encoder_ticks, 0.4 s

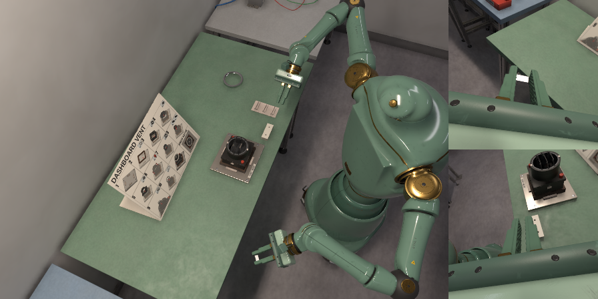R joints 55 114 -56 139 -48 31 -61, 376 -296 177, 52 64 -57, 77 -63 -1, 9. L joints 81 60 -70 110 -163 70 38, 640 300 161, 84 -1 -54, -2 -100 0, 21. Torso joints 295. Base. Camera 759 555 1406, -7 -48 -87, -97 22 -4
2668,3347,1416,3625,1496,2396,1357,9,2965,2726,1248,3296,198,2844,2486,21,295,0,0,2048

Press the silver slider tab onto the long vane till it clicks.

2669,3347,1417,3626,1497,2397,1357,9,3249,2611,896,3338,187,2831,2722,7,295,0,0,2048
